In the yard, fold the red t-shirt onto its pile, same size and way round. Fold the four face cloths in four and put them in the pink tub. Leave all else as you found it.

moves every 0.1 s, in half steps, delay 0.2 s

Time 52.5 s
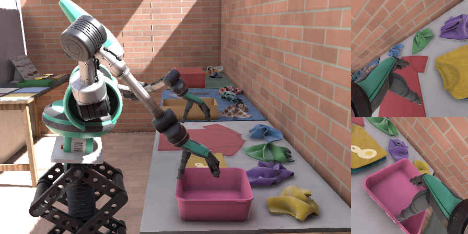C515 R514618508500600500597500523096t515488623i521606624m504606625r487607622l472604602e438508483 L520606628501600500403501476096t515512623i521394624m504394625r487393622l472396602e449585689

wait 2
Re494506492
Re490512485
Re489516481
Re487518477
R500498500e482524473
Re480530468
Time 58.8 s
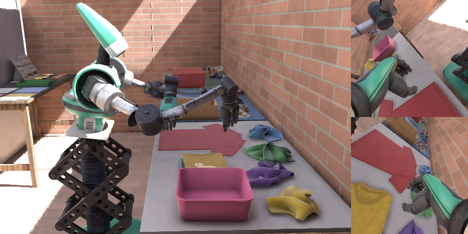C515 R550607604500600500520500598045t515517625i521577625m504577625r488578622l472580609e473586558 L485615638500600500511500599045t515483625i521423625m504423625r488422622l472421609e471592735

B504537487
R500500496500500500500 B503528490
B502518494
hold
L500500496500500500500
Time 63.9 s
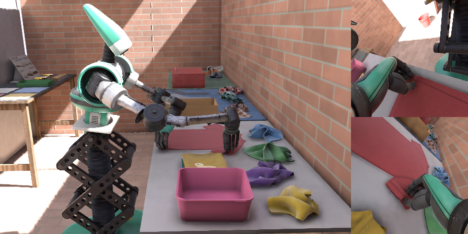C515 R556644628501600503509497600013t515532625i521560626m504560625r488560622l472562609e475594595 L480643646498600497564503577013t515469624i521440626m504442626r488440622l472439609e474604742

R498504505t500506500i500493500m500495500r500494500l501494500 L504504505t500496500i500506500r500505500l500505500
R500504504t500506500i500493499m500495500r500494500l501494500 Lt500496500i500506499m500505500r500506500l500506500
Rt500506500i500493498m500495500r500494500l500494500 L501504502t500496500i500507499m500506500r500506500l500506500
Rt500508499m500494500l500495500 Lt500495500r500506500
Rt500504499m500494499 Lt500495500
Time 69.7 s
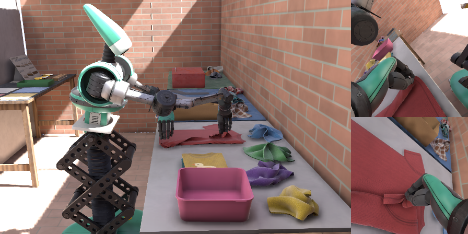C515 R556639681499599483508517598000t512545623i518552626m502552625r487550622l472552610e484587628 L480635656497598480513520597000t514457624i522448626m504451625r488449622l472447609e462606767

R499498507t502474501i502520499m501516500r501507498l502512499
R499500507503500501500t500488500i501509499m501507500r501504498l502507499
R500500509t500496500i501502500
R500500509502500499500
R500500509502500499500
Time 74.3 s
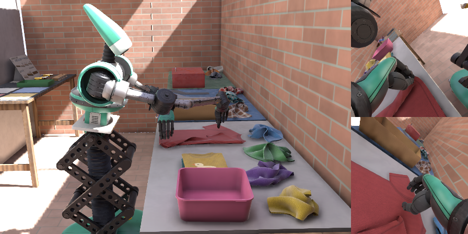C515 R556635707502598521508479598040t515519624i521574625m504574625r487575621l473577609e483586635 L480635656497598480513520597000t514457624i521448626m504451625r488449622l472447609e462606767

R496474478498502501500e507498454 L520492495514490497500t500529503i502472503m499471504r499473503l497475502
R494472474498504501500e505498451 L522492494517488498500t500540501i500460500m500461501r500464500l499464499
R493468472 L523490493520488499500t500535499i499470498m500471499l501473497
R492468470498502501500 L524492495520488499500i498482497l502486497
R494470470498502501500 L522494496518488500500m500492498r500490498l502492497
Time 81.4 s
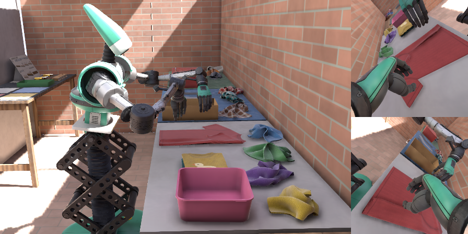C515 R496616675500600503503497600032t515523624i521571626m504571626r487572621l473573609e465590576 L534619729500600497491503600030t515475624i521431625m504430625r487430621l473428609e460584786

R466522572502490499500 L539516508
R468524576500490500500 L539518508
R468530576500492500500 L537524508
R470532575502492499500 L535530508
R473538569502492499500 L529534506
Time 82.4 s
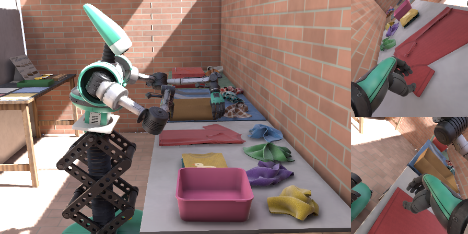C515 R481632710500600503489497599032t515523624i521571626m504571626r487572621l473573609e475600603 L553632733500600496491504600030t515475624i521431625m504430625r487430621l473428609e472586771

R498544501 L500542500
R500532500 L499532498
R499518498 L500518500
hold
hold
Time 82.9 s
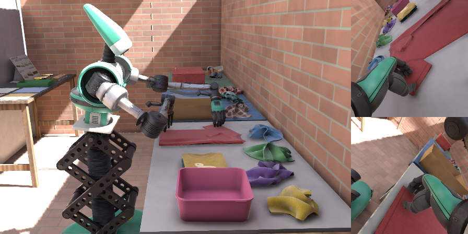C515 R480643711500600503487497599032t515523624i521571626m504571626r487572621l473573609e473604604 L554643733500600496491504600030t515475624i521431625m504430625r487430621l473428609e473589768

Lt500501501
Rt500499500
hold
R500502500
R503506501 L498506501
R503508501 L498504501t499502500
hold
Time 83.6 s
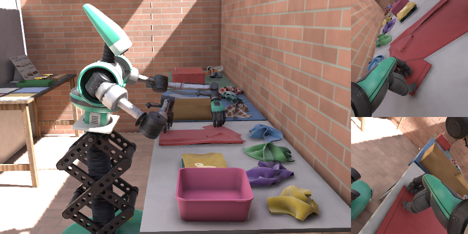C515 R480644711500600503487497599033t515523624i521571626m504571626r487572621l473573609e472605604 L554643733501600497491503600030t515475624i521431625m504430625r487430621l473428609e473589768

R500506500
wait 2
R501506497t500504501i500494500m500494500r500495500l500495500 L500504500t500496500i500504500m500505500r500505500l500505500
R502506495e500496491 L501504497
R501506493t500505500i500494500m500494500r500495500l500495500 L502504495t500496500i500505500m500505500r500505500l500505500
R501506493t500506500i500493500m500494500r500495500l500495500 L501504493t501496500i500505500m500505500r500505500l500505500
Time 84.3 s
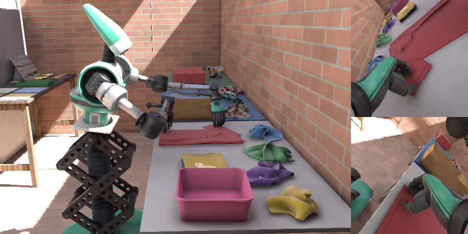C515 R480645711500600503487497599031t515523624i521570626m504569626r487571621l473572609e472605604 L554643733501600497491503600029t515475624i521432625m504431625r487431621l472429609e473589768

R501506493t500506500i500494500m500494500r500495500l500495500 L499504494t501496500i500505500m500505500r500505500l500505500
R502506495t500505500i500493500m500494500r500495500l500495500 L499504494t500496500i500505500m500505500r500505500l500505500
R502506495t500506499i500493499m500494499r500495500l500495500 L500504496t500496500i500505500m500505500r500505500l500505500
R501506493t500506499i500493499m500494499r500495500l500495500 L500504496t500496500i500505500m500505500r500505500l500505500
R501506493t500506500i500494500m500494500r500495500l500494500 L500504496t500495500i500505500m500505500r500505500l500505500
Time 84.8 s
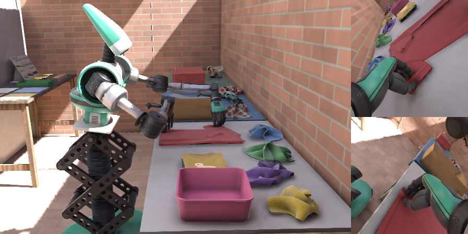C515 R480644710500600503487497599014t515530625i521559626m504559626r487562621l472563609e472604602 L554643732501600497491503600016t515470624i521439625m504439625r487440621l472438609e473589767

R502506495i500495500m500495500r500495500l500494500 L499504494t500495500i500505500m500505500r500505500l500506500
Rt500505500i500494499m500495500r500495500l500494500 L500504496t500495500i500506500m500505500r500505500l500506500
R501506497t500506500i500494499m500494500r500495500l500494500 Lt501495500i500506500m500505500r500505500l500506500
Rt500503499i500497499m500499500r500494500l500494500 Lt501494500i500506499m500506500r500505500l501505500
Rt502518494i499490496m500495497r500494500 Lt501493499i500505498m500506499r501504500
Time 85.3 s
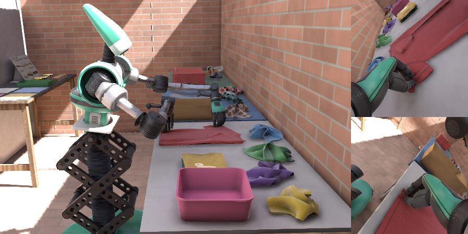C515 R480644708500600503487497599001t515536625i521552626m504551625r487554622l472555609e472604601 L554643730501600497491503600003t514464625i521447626m504447626r487447622l472446609e473589767

Rt504532486i497482492m501491495 Lt501496499m500502499
Rt505542479i497478489m501488494 Lt502481494i498511496m500505497
Rt505541478m501488494 Lt504468486i497518492m501508495
Lt506460478i497523488m501511493
Rt506540478i497477488 Lt506460478i497524488m501511494
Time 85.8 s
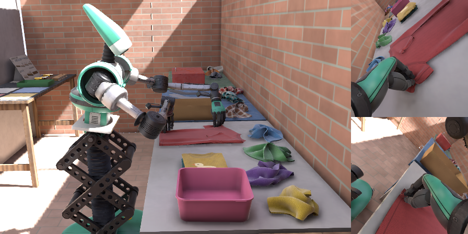C515 R480644708500600503487497599000t514537625i522549625m504550626r487547622l472549610e472604601 L554643730501600497491503600000t515463625i521449626m504451626r488453622l473451609e473589767

R502506499
R501502497501502502500 L498494496501500502500
R501498497 L498482492
R500494496503502501500 L499468485503500501500
R499488494504502500500 L500460482
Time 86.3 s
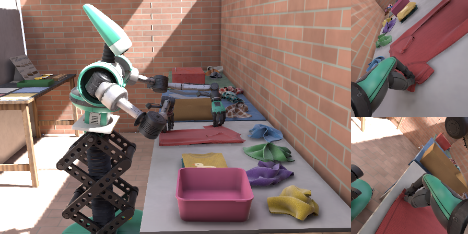C515 R480644708500600504488496599000t515538625i521551626m507550626r487547622l472549609e472604601 L554643730500600497491503600000t516461625i522450626m508450626r488453622l473451609e473589767

R498486492504504500500 L500458478504500500500
R498486492 L500458473
R499488489503504501500 L499462470503500501500
R499488489504504500500 L500466469503500501500
R499490489504504500500 L501468466504500500500
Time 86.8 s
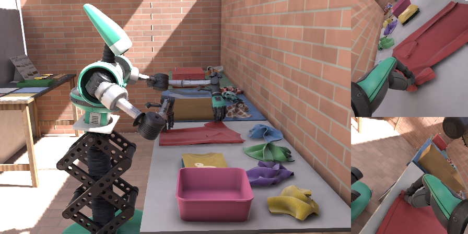C515 R480642707499600506490494599000t515538625i521551626m507550626r487547622l472549609e471604598 L554633725500600500491500600000t516461625i522450626m508450626r488453622l473451609e474586767

R499492489504504500500 L500470462e512482492
R498492487504504500500 L498472459503500501500
R499492485504502500500 L500474458504500500500
R500494487504502500500 L500478458
R501496488504504500500 L501482462503500501500
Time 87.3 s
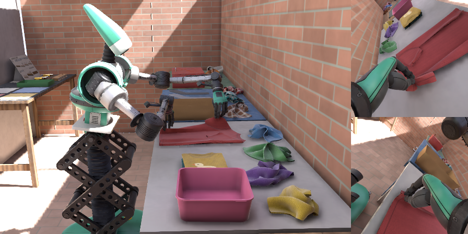C515 R480639704500599510494490599000t515538625i521551626m507550626r487547622l472549609e469604593 L554625716500600502491498600000t516461625i522450626m508450626r488453622l473451609e477582765

R500496491 L500488469
R499498494503502501500 L499492476502500499500
R498498496
hold
L500498500
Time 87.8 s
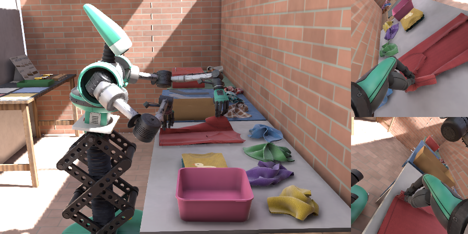C515 R480638701500599514496486599000t515538625i521551626m507550626r487547622l472549609e467603590 L554621707499600505491495599000t516461625i522450626m508450626r488453622l473451609e479581761

R500500500
hold
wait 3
R499500498 L499500489
R499500494502502499500 L499502476503500501500
R499500489503504501500 L499504465
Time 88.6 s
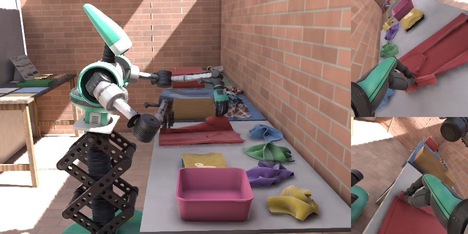C515 R480638701500599514496486599000t515538625i521551626m507550626r487547622l472549609e466603589 L554621707500600505491495599000t516461625i522450626m508450626r488453622l473451609e479581761

R500500487503506501500 L499504461
R500500487 L500508458502500499500
R499500489502504499500 L500510458503500501500
R499500489503506501500 L500512458503500501500
R500500487503506501500 L500514458502500499500
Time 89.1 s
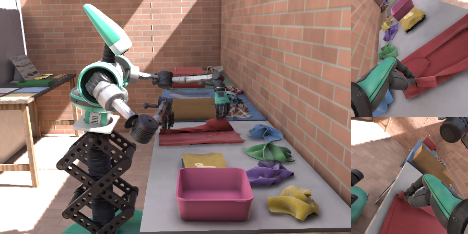C515 R480638698500599516500484599000t515538625i521551626m507550626r487547622l472549609e464603586 L554623697499600507491493599000t516461625i522450626m508450626r488453622l473451609e481581756

R500498487502504499500 L500516460502500499500
R498500487502504499500 L499516461502500499500
R498500487503504501500 L500520464502500499500
R498502487503504501500 L499524465502500499500
R499504489502504499500 L499528465
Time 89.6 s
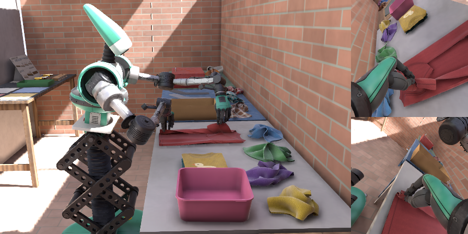C515 R480638695501598518504482598000t515538625i521551626m507551626r487547622l472549609e462603582 L554627687499600509491491599000t516461625i522450626m508450626r488453622l473451609e483582748

R499504489504504498500 L499530467502500499500
R501504488 L499530471
R500504491503502501500 L499528476
R499504494 L500522482
R500502496500502500500 L500516487
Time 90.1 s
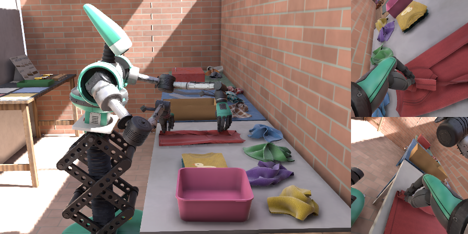C515 R480639692502598520507480598000t515538625i521551626m507551626r487547622l472549609e458603578 L554634679499599510491490599000t516461625i522450626m508450626r488453622l473451609e484584741

L500510496
L499504498
hold
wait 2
Rt505539479i497477488r500501500l500501500 Lt504462479i496523488l500499500
R500498500496500500500t503525489i499489495m497497497r499509501l499507501 L498498501497500499500t502475488i498511495m496504496r499492501l498494501
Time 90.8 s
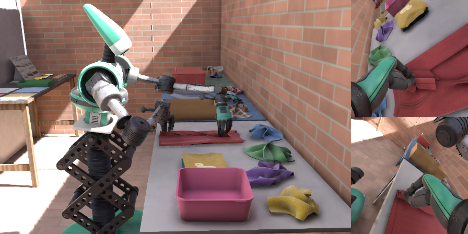C515 R480640692502598520508480598000t515538625i521551626m507551626r487547622l472549609e457603577 L554638676499599510491490599000t516461625i522450626m508450626r488453622l473451609e484585738

R500498500493498499500t501496499i500514502m497516500r498524503l497521502 L499498503496500500500t500502498i499489501m496486500r498479502l497479502e499498512
R501498502491498500500t500476500i500525501m498527500r499532501l499529501 L500498504494500501500t499523500i500475500m499475500r499471501l499472500
R501498502490498503500t501469500i499529499m499524499r501521499l502526499 L501498506494500501500t499530500i499476499m499472500r501479499l501479499
R503498501489498501500t500476500i499520498r502508498 L498498505493500499500t499523501i499482499m499483500r501491498
R503498501489498501500t500491499m500508499r501506498l502507498 L497498504493500499500i499492499r501494499l502493499
R503498501489498501500 L497498504493500499500t500501500i500497500l501495499
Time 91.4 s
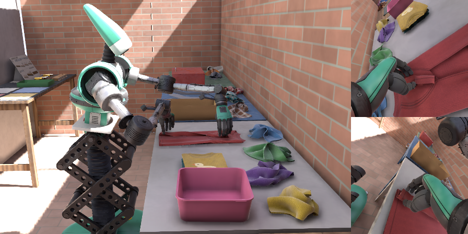C515 R481639691501599515507485599038t515521625i522573627m504574626r486577623l470577611e460603580 L554637677499600506491493599035t515477625i522429626m505427626r487426623l471425610e484585740

R502496504489496501500 L500500504493500499500
R502496504489496501500l500501500 L500500504493500499500
R503498501491498500500 L497498504494500501500
R503498501493498499500 L497498504496500500500
R500498500494498501500 L499498503496500500500
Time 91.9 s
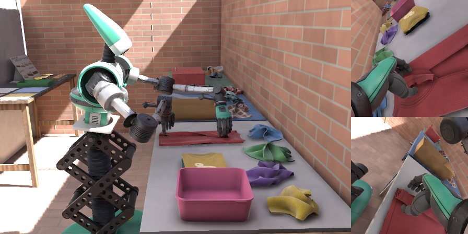C515 R481639692500600505504495600056t515511624i521582625m504582625r487582621l472584609e464601584 L554637678500600500491500600051t515486624i521421626m504420626r488420622l472418609e482587743

hold
R500500500497500499500
R500500500
hold
hold
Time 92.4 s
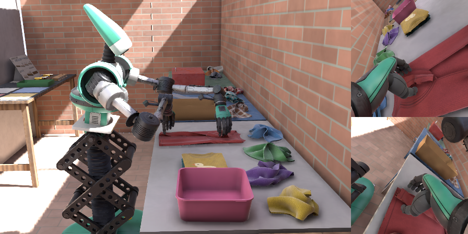C515 R482639692500600500503500600056t515511624i521582625m504582625r487582621l472585609e466601586 L554637678500600497491503600050t515486624i521421626m504420626r488420622l472418609e482588744

hold
R503500507494498501500 L496500506496500500500
R507500514489496501500 L495500512490500498500
R510500520483496502500 L494500516486500498500
R512500516478496500500 L494502516484500499500
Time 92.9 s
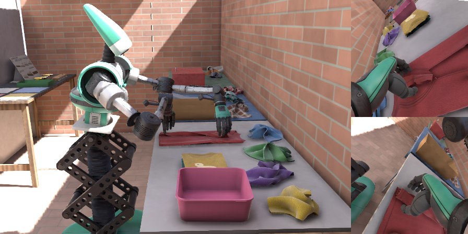C515 R482639692500600497502503600056t515511624i521582625m504582625r487582621l472585609e467601587 L553637679500600495491505599050t515486624i521421626m504420626r488420622l472418609e482589745

R512502510475496499500 L495508513482500500500
R511504504475498499500 L495512509482500500500
R506504495482500500500 L496510500488500499500
R502502486 L499504489
R498502474 L501500475
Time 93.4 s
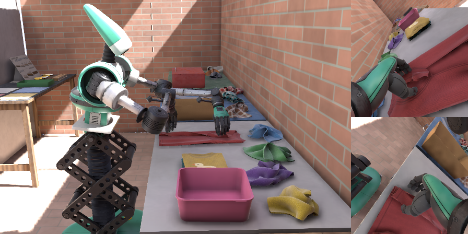C515 R485639694500597478500522597056t515511624i521582625m504582625r487583621l472585609e475598599 L552639681501598480491520598050t515486624i521421626m504420626r488420622l472418609e478594751

R496500464500500500500e491492467 L501500462
R493500459e488490461 L503500456
R493500459 L505500455
R495502462 L505498455
R496502464 L504498458
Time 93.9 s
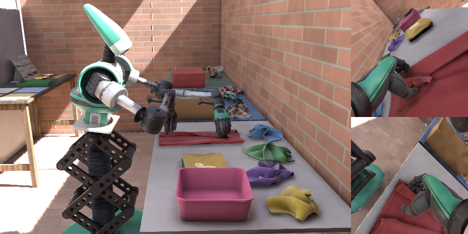C515 R484640686500597476500524597056t515511624i521582625m504582625r487583621l472585609e474596593 L553639673501598480491520598051t515486624i521421626m504420626r488420622l472418609e479594746

R494500465 L503498461
R493500463 L504500462
R493500463 L504500462
R494502465 L504498462
R496502469 L503498465
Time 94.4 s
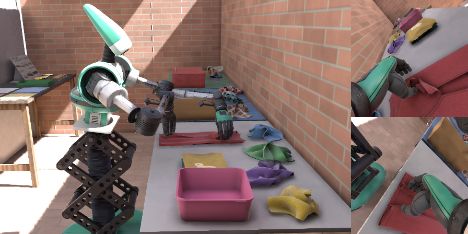C515 R483640677500597476500524597056t515511624i521582625m504582625r487583621l472585609e469595584 L554639663501598480491520598051t515486624i521421626m504420626r488420622l472418609e481592737

R497500470 L502496468
R498492474 L501492470
R499484476502500499500 L500484473
R499476480 L500478478
R499472485503500501500 L500474482
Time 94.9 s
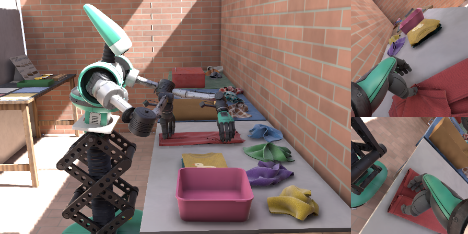C515 R482639669500597476500524597056t515511624i521582625m504582625r487583621l472585609e464593577 L555638654501598480491520598051t515486624i521421626m504420626r488420622l472418609e482590728

R499476489503500501500 L500476487
R501480493503500501500 L500482491
R500490496 L500490496
hold
hold
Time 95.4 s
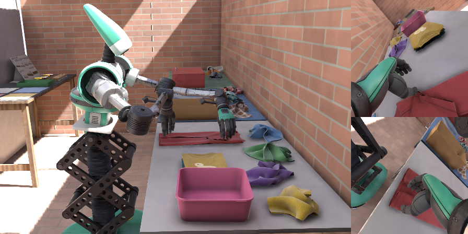C515 R482634666500598479500521598056t515511624i521582625m504582625r487583621l472585609e462590573 L555633650501598480491520598051t515486624i521421626m504420626r488420622l472418609e483587725

B499500500
B492500500
L498498501 B481500500
L494494501499500498500 B474500499
R491494500501500497500 B479500499
hold
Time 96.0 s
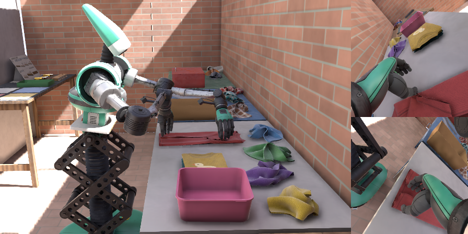C515 R478634665499598479500521598056t515511624i521582625m504582625r487583621l472585609e458590572 L551633650501598480491520598051t515486624i521421626m504420626r488420622l472418609e479587725

hold
R513506500
hold
hold
hold
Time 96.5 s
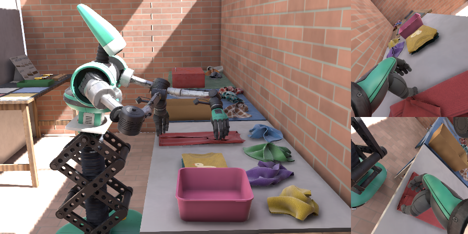C515 R474634665500598479500521598056t515511624i521582625m504582625r487583621l472585609e452590572 L547634650501598480491520598051t515486624i521421626m504420626r488420622l472418609e474587726

hold
hold
hold
hold
R500494496502502499500t500503500i500498500m500498500r500498500l500498500 L493486517502498499500t500497500i500502500m500503500r500502500l500503500
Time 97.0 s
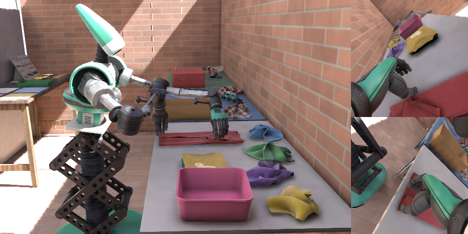C515 R473634665500598479500521598056t515511624i521582625m504582625r487583621l472585609e452590572 L546633650502598480492521598051t515486624i521421626m504420626r488420622l472418609e474587726

R505492488502506499500t500506500i500492500m500492500r500492500l500492500 L490474534503496501500t500494500i500505500m500506500r500505500l500506500
R510490484504508500500i500493500m500490500r500495500l500495500 L485468552503494501500i500505500l500506500
R512488483504510500500t500504500m500495500r500495500l500496500 L478464560504494500500t500495500i500505500m500505500r500505500l500504500
R514486482504512500500t500504500i500496500m500497500r500496500l500496500 L471462563505492502500t500498500i500502500m500502500
R513486480506514499500 L466462563505490502500t501489498i500506499m500504499
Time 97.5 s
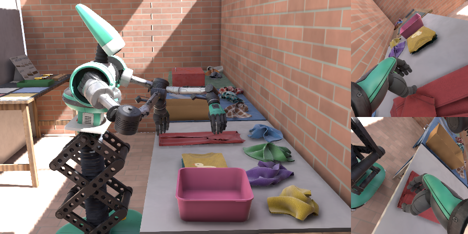C515 R475632663500598482504518598043t515517624i521575625m504574625r487577621l472578609e451589570 L544628658503598481488519598040t515481624i521426626m504426626r488425622l472424609e474589735

R513490480506514499500t500503500 L463468560505488502500t500499500i500501500m500501500
R514490482506514499500i500499500 L461474557505488502500
R514492487506516499500t500509499i500495499m500497499 L461478552506486504500m500499500e476492570
R512494488506516499500t500500501i500499500m499500500 L460484551506486504500
R513496489506516499500t500506500i500496500m500498500 L456488546504486503500
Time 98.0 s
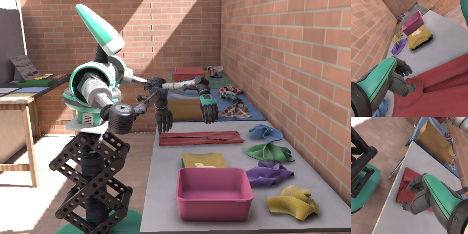C515 R478629659498599487517513598036t515521624i521572625m504572625r487573621l472575609e445586565 L534619674504599487478514597034t515477624i521429625m504429626r488427622l472425609e469591756

R514498491508518498500t500497501i500502501m500501501 L453494541504484503500
R513500494508520498500i500502500 L448500539506482504500
R513502494507520497500 L442506537506480504500
R513504496509522496500 L435512536506476504500
R513504496509524496500 L430514534506474504500
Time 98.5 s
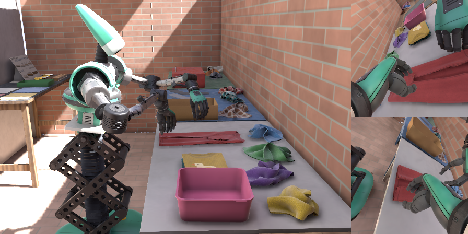C515 R482629657498600494533506594034t515523625i521571625m504571625r487573621l472575609e441585561 L522618685504600492464509593035t515478624i521428626m504428625r488427622l472425609e461590773

R512504497509524496500 L428516531504474505500
R509506496509522496500 L428520526504476503500
R507508497507520497500 L429522519504480503500
R504508500504518498500 L430524512504482503500
R501510506502516499500 L433528499501486502500
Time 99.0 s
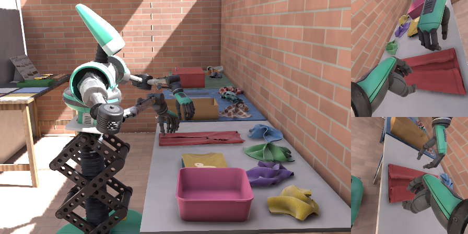C515 R485630656501600502551498586035t515522625i521572625m504572626r487573621l472575609e436584558 L504622693504600496444505582035t515478624i521428626m504428625r488427622l472425609e448589786

R497514512500514500500 L437532489501488502500e479504512
R494518519499512498500 L438538481501490502500
R490522520499510498500 L442544477500492500500
R488528517500506500500 L453546481500496500500
R487530511500504500500 L466542490
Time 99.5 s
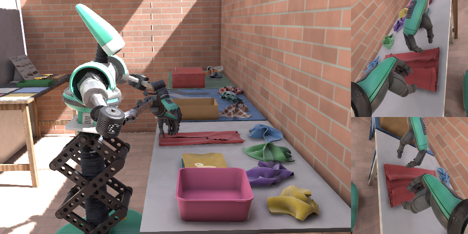C515 R485634659502600503562496578035t515522625i521572625m504572626r487573621l472575609e436587559 L487631692503600497434504575035t515478624i521428626m504428625r488427622l472425609e440590791

R488530503 L479538497
R489528501 L487532500
R494518501 L496518500
hold
R500500500
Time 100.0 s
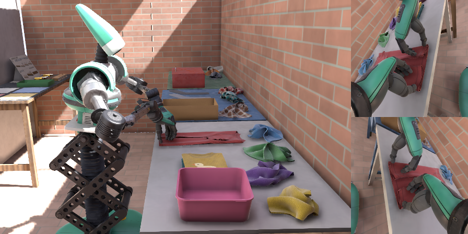C515 R482641660502600503564496577035t515522625i521572625m504572626r487573621l472575609e435592561 L480641690503600497433504574035t515478624i521428626m504428625r488427622l472425609e437595790

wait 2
R500504500 L499502498
R500506500 L499508498
R500508500 L499510498
R501508502 L499510498
hold
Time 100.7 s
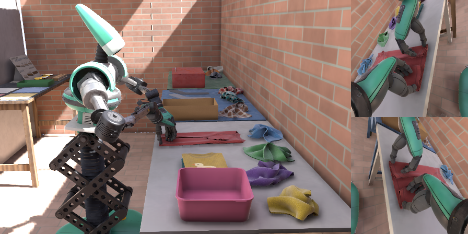C515 R482642661502600503564496577035t515522625i521572625m504572626r487573621l472575609e435592561 L480642689503600497433504574035t515478624i521428626m504428625r488427622l472425609e437596790

L500502500
hold
hold
L500502500t501500500
Rt499500499 L500504500
hold
L500504500
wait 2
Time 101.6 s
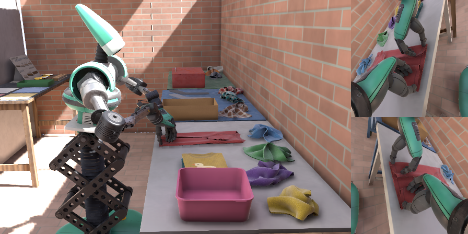C515 R482643661502600503564496577035t515522624i521572625m504572626r487573621l472575609e435593561 L480643689503600497433504574035t515478624i521428626m504428625r488427622l472425609e437596790

R500502500t500503501i500496501m500495500r500496500l500495500 Lt500495500i500505500m500505500r500505500l500505500
R501502502 L501504497
R504502503t500504501i500495500m500494500r500496500l500495500 L503504496i500506500m500505500r500505500l500505500
Rt501505500i500493500m500494500r500496500l500495500 Lt500496500i500506500m500505500r500506500l500505500
R503502501t501506500i500493500m500494500r500496500l500495500 L502504499t500496500i500506500m500505500l500505500
R504502503t500507500i500493500m500494500r500496500l500494500 L503504496t500496500i500506500m500505500r500506500l500505500
Ri500492499m500494499r500496500l501494500 Lt501495500i500507499m500505500r500506500l500505500
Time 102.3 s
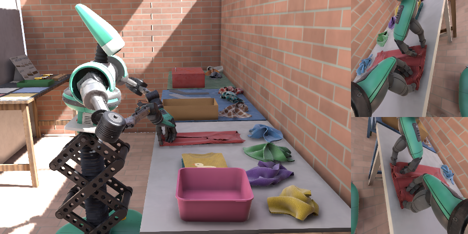C515 R482644661502600503564496577026t515525625i521566626m504565626r487568621l472568609e435593562 L481643689503600497433504574026t515475624i521434626m504434625r488434622l472431609e437597789

R504502503t500506499i500493499m500494499r500496500l501494500 L502504499t501495500i500507499m500505500r500506500l500505500
Rt500507500i500494500m500495500r500496500l500494500 L502504499t501495500i500507500m500505500r500506500l500505500
R503502501i500495500m500495500r500496500l500495500 L504504498t500495500i500505500m500505500r500506500l501505500
R504502503t500505500i500494500m500495500r500496500l500494500 L503504496t500495500i500506500m500505500r500506500l501505500
Rt500507500i500494499m500495500r500496500l500494500 Lt500494500i500507499m500506500r500506499l500505500
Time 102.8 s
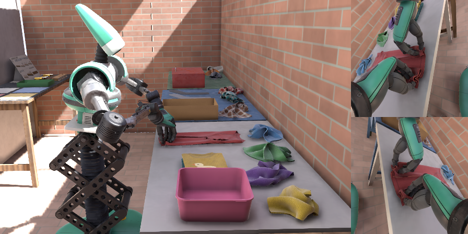C515 R482644662502600503564496577008t515533625i521555626m504556625r487562621l473559609e436594562 L481643688503600497433504574012t515469625i521443626m504441625r488443622l472440609e438597789

Rt500508499i500494498m500495499r500496500l500494500 Lt500494500i500507499m500506500r500506499l500505500
Rt500504499m500494500r500495500l500495500 Lt501493499i500506498m500506499r500505500l500505500
Rt502519493i499490496m500494497r500491500 Lt501492499m500506499l500505500
Rt504533486i498483493m501491495r500492500 Lt501495499m500501500
Rt506543477i497478489m501489492 Lt502481494i499509497m501504498
